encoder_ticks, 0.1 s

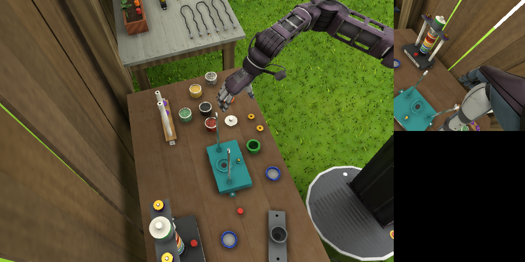R joints 112 63 -99 90 83 -68 29, 561 -317 402, 0 0 -100, 100 0 0, 81, tips 13 -10 103, 18 89 104, 3 90 105, -11 90 102, -24 88 86. Torso joints 696. Base. Camera 831 169 1099, -14 -54 -83, -91 40 -10
3327,2763,917,3071,2991,1277,2378,81,13,-10,103,18,89,104,3,90,105,-11,90,102,-24,88,86,696,0,0,2048

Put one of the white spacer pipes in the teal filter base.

3325,2765,917,3067,2994,1280,2373,81,13,-10,103,18,89,104,3,90,105,-11,90,102,-24,88,86,696,11,-27,2048
